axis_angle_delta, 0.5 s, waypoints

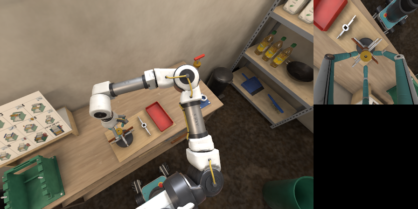R 468 37 200, 0 0 -100, -36 93 0, 56, tips 0 -34 199, 30 17 200, -30 17 200. Camera 133 -36 1000, 41 -23 -88, -48 -88 0

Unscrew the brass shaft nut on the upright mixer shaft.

position: -0.1 0.0 -2.2; rotation: 0.24 -0.53 0.81 0.2; gripper: 2.9; thumb: 0.0 1.4 0.0; index: -1.3 -0.7 0.0; middle: 1.3 -0.7 0.0
